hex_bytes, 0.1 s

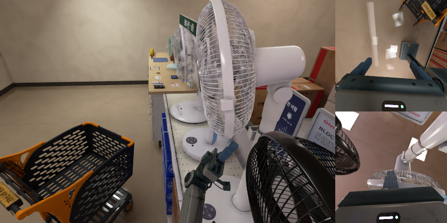R 212 400 470, 48 -87 -5, 35 14 92, 0. L -1176 291 284, 0 100 0, 100 0 8, 110. Camera 1873, 1 51 86, 100 -1 0

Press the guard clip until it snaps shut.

7C17EA7D7800800800FFF800800800800800800000
